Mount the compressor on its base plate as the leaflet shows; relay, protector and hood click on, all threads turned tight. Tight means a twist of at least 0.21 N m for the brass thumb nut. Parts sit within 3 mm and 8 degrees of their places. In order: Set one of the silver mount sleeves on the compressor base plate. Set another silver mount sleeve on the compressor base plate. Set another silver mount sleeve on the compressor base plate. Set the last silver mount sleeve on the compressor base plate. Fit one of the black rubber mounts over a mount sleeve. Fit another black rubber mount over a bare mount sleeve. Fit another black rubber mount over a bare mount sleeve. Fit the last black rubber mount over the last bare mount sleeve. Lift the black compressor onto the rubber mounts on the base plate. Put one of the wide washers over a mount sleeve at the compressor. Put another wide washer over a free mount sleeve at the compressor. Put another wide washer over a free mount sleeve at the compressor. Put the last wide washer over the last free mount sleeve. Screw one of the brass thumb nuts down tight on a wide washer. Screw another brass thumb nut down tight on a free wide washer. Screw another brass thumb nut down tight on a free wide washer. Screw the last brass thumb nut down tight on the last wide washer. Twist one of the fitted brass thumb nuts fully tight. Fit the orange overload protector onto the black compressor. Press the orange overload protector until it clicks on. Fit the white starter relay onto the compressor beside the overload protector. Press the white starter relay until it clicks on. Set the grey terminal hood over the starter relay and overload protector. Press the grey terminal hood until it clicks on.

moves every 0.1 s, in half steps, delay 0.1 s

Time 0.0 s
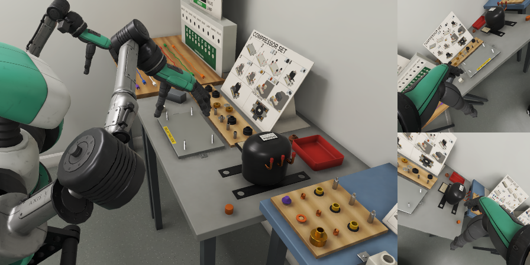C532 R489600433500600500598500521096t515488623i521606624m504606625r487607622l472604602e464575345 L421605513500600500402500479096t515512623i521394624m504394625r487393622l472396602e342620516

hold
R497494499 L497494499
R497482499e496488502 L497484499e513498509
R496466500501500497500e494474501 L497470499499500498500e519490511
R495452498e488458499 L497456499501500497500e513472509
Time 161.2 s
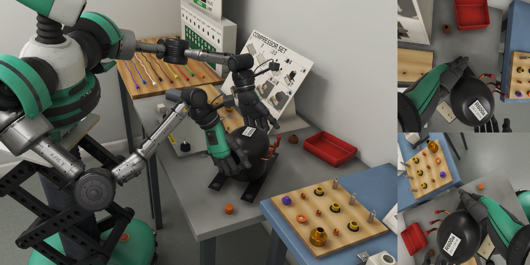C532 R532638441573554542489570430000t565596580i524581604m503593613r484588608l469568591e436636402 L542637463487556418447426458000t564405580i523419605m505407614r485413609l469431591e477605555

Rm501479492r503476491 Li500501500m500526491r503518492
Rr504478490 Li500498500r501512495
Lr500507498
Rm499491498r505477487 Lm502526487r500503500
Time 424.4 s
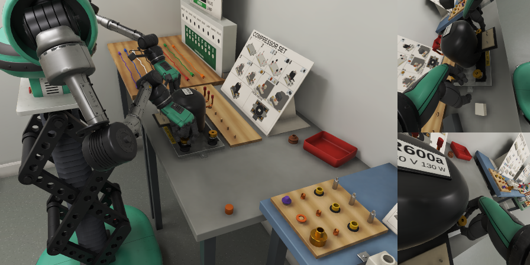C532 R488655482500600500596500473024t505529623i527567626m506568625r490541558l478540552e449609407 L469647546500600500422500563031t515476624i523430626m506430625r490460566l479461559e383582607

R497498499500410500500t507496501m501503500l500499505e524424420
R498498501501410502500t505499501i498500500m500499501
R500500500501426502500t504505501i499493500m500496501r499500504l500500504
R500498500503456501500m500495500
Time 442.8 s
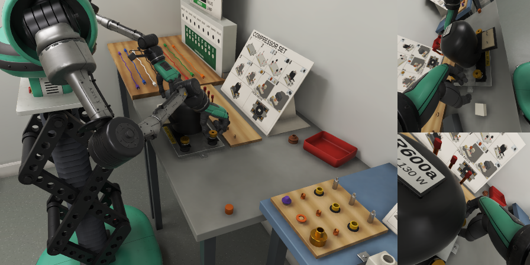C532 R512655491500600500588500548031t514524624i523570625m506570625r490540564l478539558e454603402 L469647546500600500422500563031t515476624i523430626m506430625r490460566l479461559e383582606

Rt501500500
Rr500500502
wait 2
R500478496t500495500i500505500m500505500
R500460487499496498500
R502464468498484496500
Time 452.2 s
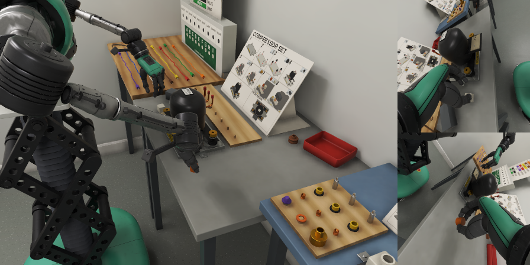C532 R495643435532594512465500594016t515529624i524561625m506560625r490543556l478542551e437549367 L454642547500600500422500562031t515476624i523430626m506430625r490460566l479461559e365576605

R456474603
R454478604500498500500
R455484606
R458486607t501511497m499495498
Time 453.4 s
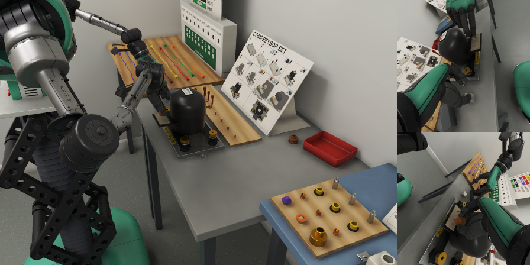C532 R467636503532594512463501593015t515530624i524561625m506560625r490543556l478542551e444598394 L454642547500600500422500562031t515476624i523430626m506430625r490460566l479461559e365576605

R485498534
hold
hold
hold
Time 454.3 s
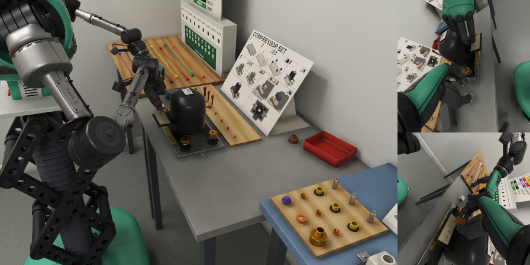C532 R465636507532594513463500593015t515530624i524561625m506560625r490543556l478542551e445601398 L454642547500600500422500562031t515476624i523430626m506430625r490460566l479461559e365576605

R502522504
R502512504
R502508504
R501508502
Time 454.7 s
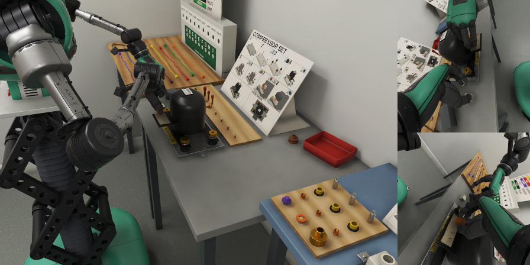C532 R465641508532594513463499593015t515530624i524561625m506560625r490543556l478542551e444602399 L454642547500600500422500562031t515476624i523430626m506430625r490460566l479461559e365576605

R500510500
R500512500
hold
hold
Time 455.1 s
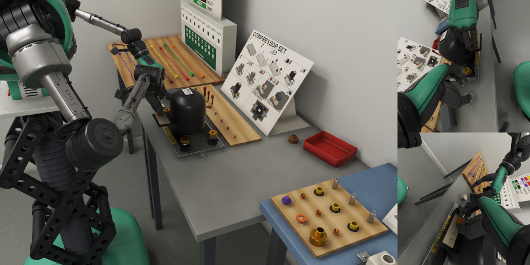C532 R465642508532594514463499593015t515530624i524560625m506559625r490543556l478542551e443602399 L454642547500600500422500562031t515476624i523430626m506430625r490460566l479461559e365576605

hold
R500502500t500510497i499495498m500495498
R500500500t500504499i500498499m500498499
Rt500499500i500501500m500501500
Ri500502500m500502500
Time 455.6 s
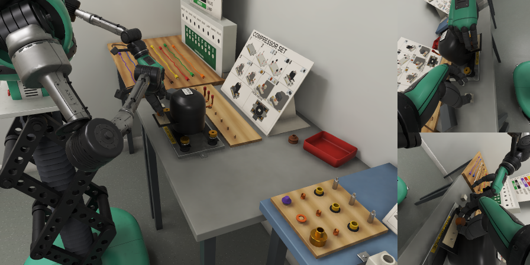C532 R465642508532594514463499593016t515529624i524560625m506560625r490543556l478542551e443602399 L454642547500600500422500562031t515476624i523430626m506430625r490460566l479461559e365576605

Rt500499500i500502500m500502500
R501498497t500498500i500503500m500503500
R499482498t500495500i500507500m500507500r500499501l500499501
R500468500t500493500i500508500m500509500r500497503l500500503
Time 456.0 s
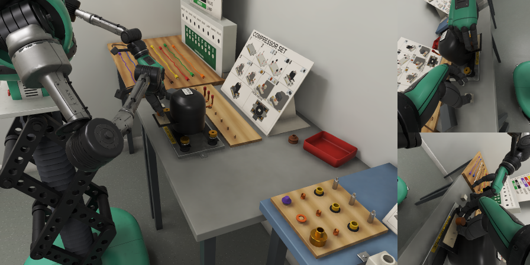C532 R465642508532594513463499593022t515526624i524564625m506563625r490543556l478542551e443602399 L454642547500600500422500562031t515476624i523430626m506430625r490460566l479461559e365576605

R498462510497500508500t500496500r500498506l500499503
R497466517493502514500t500499500r500499504l501497504
R496478524491502522500r500500503l501498505
R494494525489502523500r500500502l500500503
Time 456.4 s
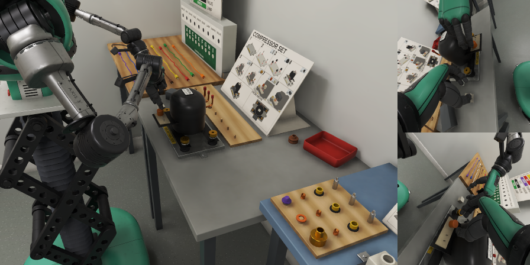C532 R464635510526596511464499593034t515522624i524571625m506571625r490540561l479539555e446602402 L454642547500600500422500562031t515476624i523430626m506430625r490460566l479461559e365576605

R494510520491502518500r500500502l500500503
R496520511495502509500r500500502
R497522504500500504500r500500502
R498520501r500500502
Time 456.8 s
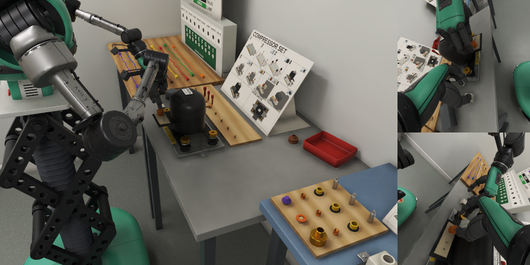C532 R463638513515599505465500594034t515522624i524571625m506571625r490540564l479539559e449603409 L454642547500600500422500562031t515476624i523430626m506430625r490460566l479461559e365576605

R500518500r500500502
R502526499
R502530499t501502500
R502534499t502503500
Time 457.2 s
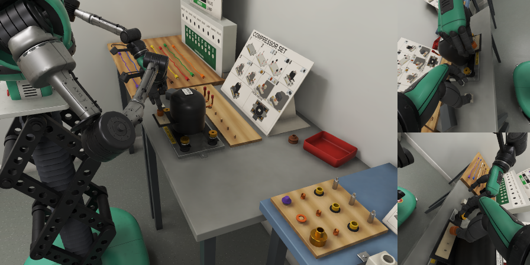C532 R463639514515599506465500594036t514520624i524571625m506571625r490540566l479539559e448604409 L454642547500600500422500562031t515476624i523430626m506430625r490460566l479461559e365576605

R504534498
Rt503504501
hold
Rt504505501
R505530497 L505502502500502500500t500503500i500497500m500497500
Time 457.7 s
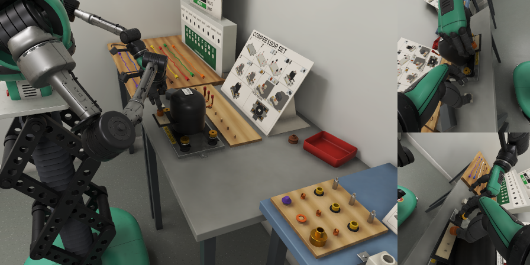C532 R463639514516599504465502594035t513520624i524571625m506571625r490540566l479539559e449604410 L453642547500600500422500562031t515476624i523430626m506430625r490460566l479461559e365576605

R505522497 L507506505503506496500t500509500i500492500m500492500
R504510498t505505501 L510512511507514492500t500508500m500492500
R504496500t505505501 L511518515511522486500
R502478499 L512522516512528483500
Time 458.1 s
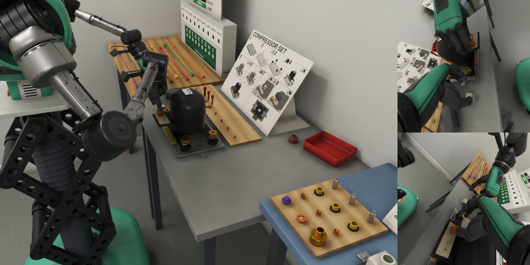C532 R463638513515599504465502594033t514523625i524571625m506571625r490540566l479539559e449604410 L455644548504600503426501568046t515484624i524423626m506422625r490460566l479461559e365577605

R495452498t503503500 L510524515514530482500
R487434495t498498499 L510524517516532481500
R472436489t497496499 L510524515515532480500
R463448482 L510524517513530481500
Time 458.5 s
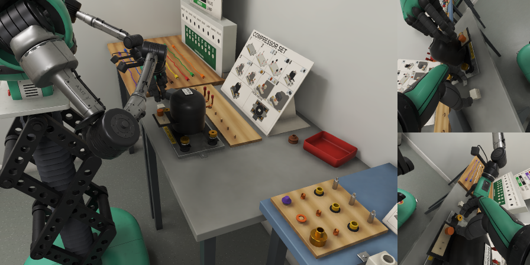C532 R462629513515599506465500594031t517525625i524571625m506571625r490540566l479539559e451602409 L458649552519598511443502582048t515485624i524422626m506421625r490460566l479461559e366577604

R480468476498504501500 L507520514513524485500
R507486472499510503500 L505516511510518489500
R538496455499516507500 L504508505505510493500
R558500437499522507500e483478442
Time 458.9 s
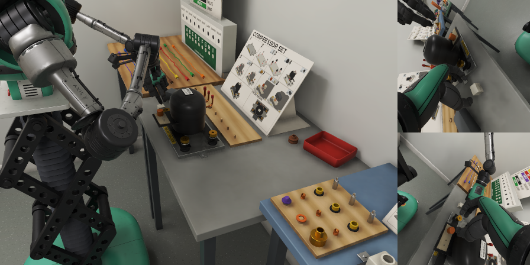C532 R459623508514599505469500595033t515522624i524571625m506571625r490540566l479539559e451600406 L460653555531594515457500590048t515485624i524422626m506421625r490460566l479461559e366578604

R570500424500528509500 L500500500
R576502422498530510500 L500500500
R577502421498530510500
R576502422498528510500
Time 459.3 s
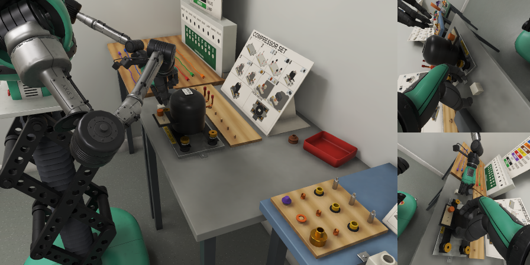C532 R474623492508600502488499599034t515522624i524571625m506571625r490540566l479539559e447594393 L460653555531594515457500590048t515485624i524422626m506421625r490460566l479461559e366578604

R576500422497528508500
R573500425499528507500
R561500438499524507500
R545500454498518505500
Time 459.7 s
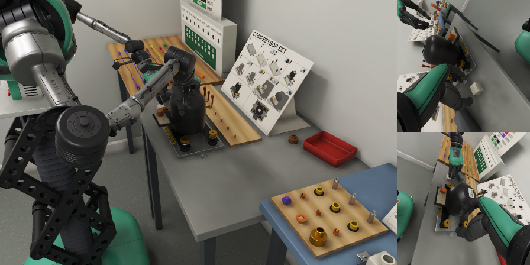C532 R489623476502600501509499600034t515522624i524571625m506571625r490540566l479539559e444586383 L460653555531594515457500590048t515485624i524422626m506421625r490460566l479461559e366578604

R524500475
hold
R500500500500500500500
hold
L500502500
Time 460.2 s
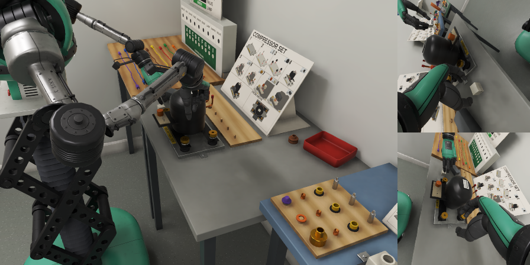C532 R493623472500600500515500599034t515522624i524571625m506571625r490540566l479539559e443584380 L460653555531594515457500590048t515485624i524422626m506421625r490460566l479461559e366578604

L498516501500502500500
L497534504500504500500
L497540504
L499538503t500497500i500503500m500503500
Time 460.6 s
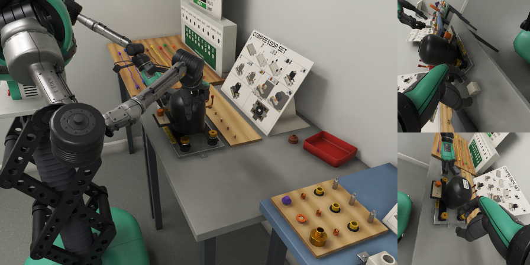C532 R493623471500600500515500599034t515522624i524571625m506571625r490540566l479539559e443584380 L460657555532594514459500591048t515485624i524422626m506421625r490460566l479461559e367579603

L500528500t500495500i500506500m500505500
L500516500t500495500
Lt500496500i500506500m500505500
Lt500496500i500506500m500505500
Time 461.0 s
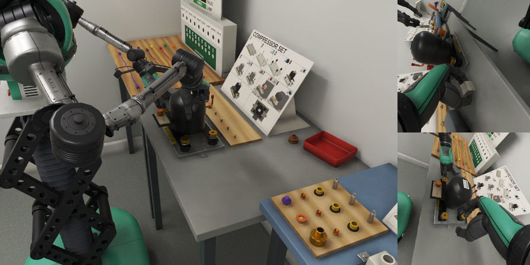C532 R493623472500600500515500599034t515522624i524571625m506571625r490540566l479539559e443584380 L460662556532594514459500591037t515480624i524428626m506427625r490460566l479461559e368582602

Lt500496500i500506500m500505500
Lt500496500i500506500m500505500
Lt500496500i500506500m500505500
Lt500501500i500501499m500505500
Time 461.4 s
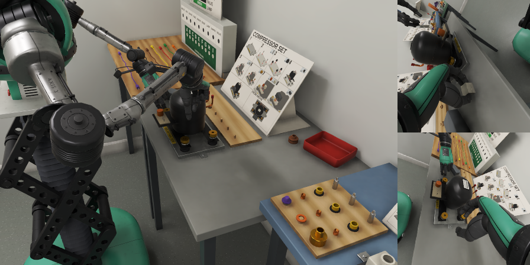C532 R493623472500600500515500599034t515522624i524571625m506571625r490540566l479539559e443584380 L460662556532594514459500591028t515477624i524434626m506432625r490460566l479461559e367582602

Lt500497500i500503499m500501500
Lt501491498i499505499m500502499r500500499l500500499
L500494500t501484497i499507499m500503498r500500497l501500497
L500486500t501484496i499508498m500505498
L500472500t501484496i499509497m500507497r500500497l501499497
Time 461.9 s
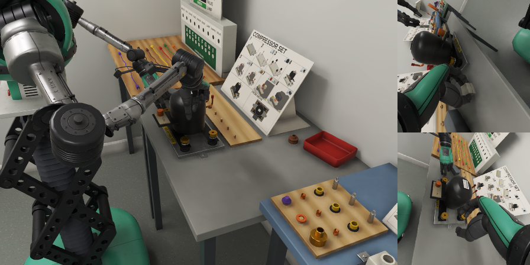C532 R493623472500600500515500599034t515522624i524571625m506571625r490540566l479539559e443584380 L460662556531594514459500591026t515476624i524436626m506434625r490460565l479461558e367581602

L499458498i499510497r500500497l501499497
L501436488
L504422471m499507498r500500497l500500498
L508424447500502500500
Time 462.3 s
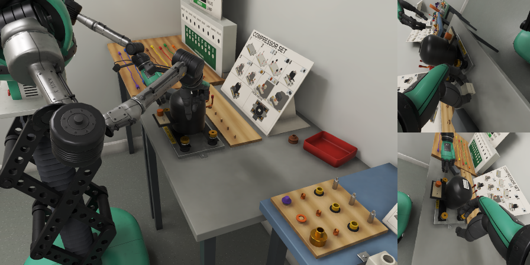C532 R493623472500600500515500599034t515522624i524571625m506571625r490540566l479539559e443584380 L460653555532594514459500591025t515475624i524436626m507434625r490460561l479460555e366578604

L511436426t502485496r500499497l500500498
L513444412498502501500
L514450409498502501500e551522487
L514454409500502500500r500499499l500499499
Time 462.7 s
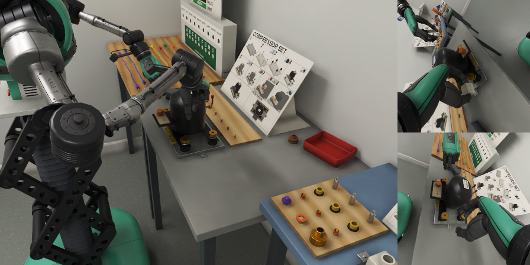C532 R493623472500600500515500599034t515522624i524571625m506571625r490540566l479539559e443584380 L462639541532594514460500592025t515475624i524436626m506434625r490459558l479460552e371579603

L513458407500502500500
L513466403500504500500
L512480401r499499499l500499499
L512496401
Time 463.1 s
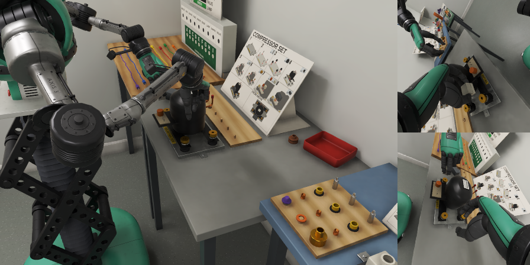C532 R493623472500600500515500599034t515522624i524571625m506571625r490540566l479539559e443584380 L465631522531594513462500592025t515475624i524436626m506434625r490459557l478459552e384586598

L512508405500502500500
L509514422
L506514444499502498500
L503510470
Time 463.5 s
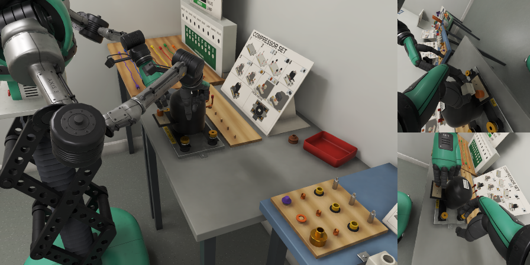C532 R493623471500600500515500599034t515522624i524571625m506571625r490540566l479539559e443584380 L467632503531594513463499593025t515475624i524436626m506434625r490458556l478458551e396594587

hold
hold
hold
hold
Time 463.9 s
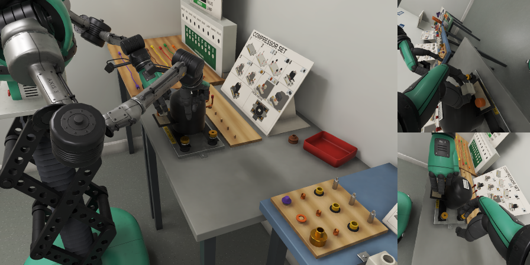C532 R493623472500600500515500599034t515522624i524571625m506571625r490540566l479539559e443584380 L468633499532594512463500593025t515475624i524436626m506434625r490458556l478458551e398596584

hold
hold
L500500500498498505500
L503502501495496509500
L504504500493492512500
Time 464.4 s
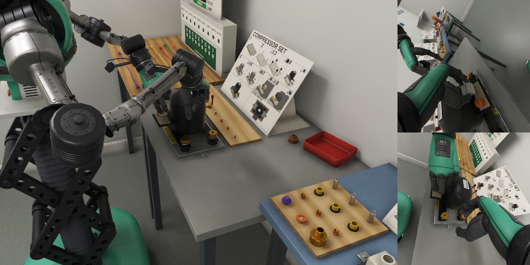C532 R493623472500600500515500599034t515522624i524571625m506571625r490540566l479539559e443584380 L468633499530595512463500593025t515475624i524436626m506434625r490458556l478458551e398596584

L506506499491492513500
L504514498492494511500
L503520501
L500518500
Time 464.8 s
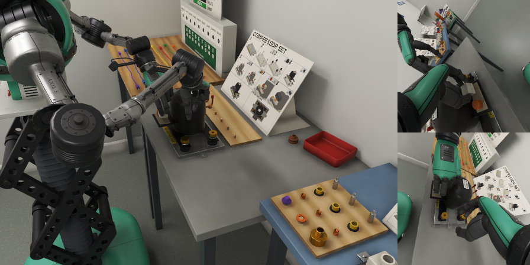C532 R493623472500600500515500599034t515522624i524571625m506571625r490540566l479539559e443584380 L469636498522597508458502591025t515475624i524436626m506434625r490458556l478458551e398596583

L503512501
L502510499
L502510499
L500512500
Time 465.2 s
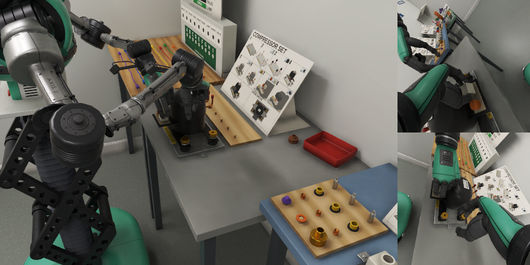C532 R493623472500600500515500599034t515522624i524571625m506571625r490540566l479539559e443584380 L469638498522597508458503591025t515476624i524436626m506434625r490458556l478458551e398597582

L500514500
L498514501501500502500
hold
hold
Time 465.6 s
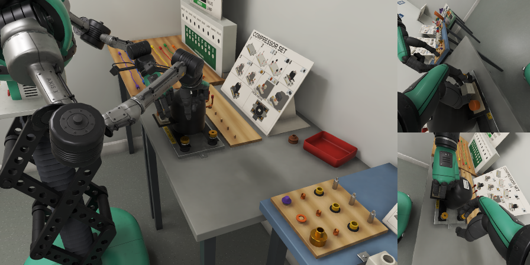C532 R493623472500600500515500599034t515522624i524571625m506571625r490540566l479539559e443584380 L469639498522597508458503591025t515476624i524437625m506435625r490458556l478458551e398597582

hold
L501506502t502492499i499504499m500503499
L500502500t500499500i500500501m500501500
L500502500t500501500i500499500m500499500
Lt500501500i500499500m500498500
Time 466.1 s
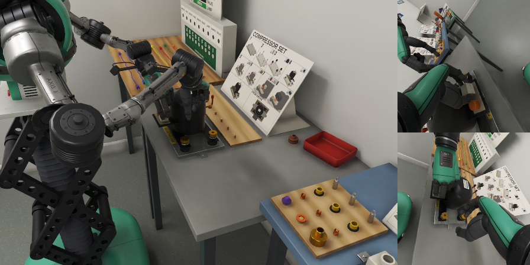C532 R493623472500600500515500599034t515522624i524571625m506571625r490540566l479539559e443584380 L469639498522597508458502591027t515477624i524436626m506434625r490458556l478458551e398597582

Lt500502500i500498499m500498500
L498496501t500502500i500497500m500497500
L498482501t500504500i500496500m500497500
L502468499
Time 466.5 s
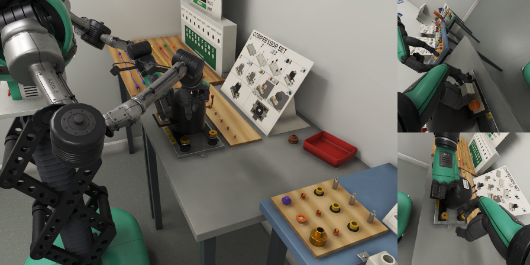C532 R493623472500600500515500599034t515522624i524571625m506571625r490540566l479539559e443584380 L469639498521597508458502591031t514478624i524434625m506432625r490458556l478458551e398597582

L507466486499506507500t501500500i500495500m500498500r500500503l500502504
L511476472499510512500t501498500m500498500r500501504l500501503
L512496474499510512500r500502507l501502506
L507516483499506507500r500501505l501500503
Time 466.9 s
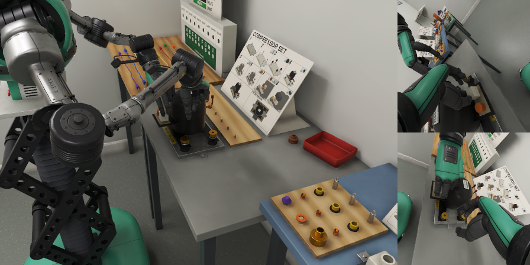C532 R493623472500600500515500599034t515522624i524571625m506571625r490540566l479539559e443584380 L470633496518598507461501592037t515480624i524428626m506429625r490458559l478460554e403595581

L501522493t500499500r500501504l500500503
L497520499r500500502l500500502
L497524504r500500502
L501528502
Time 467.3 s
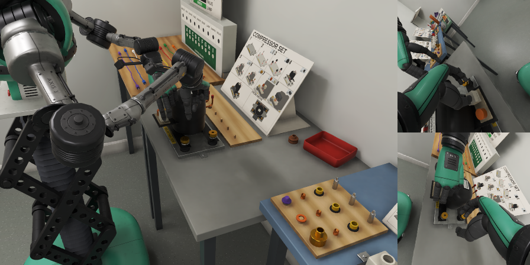C532 R493623472500600500515500599034t515522624i524571625m506571625r490540566l479539559e443584380 L470635493515599506464500593038t515480624i524428626m506428625r490460564l478460558e405596578

L503530501t501496500l501500501
L503534501
L502534504t502495500
hold
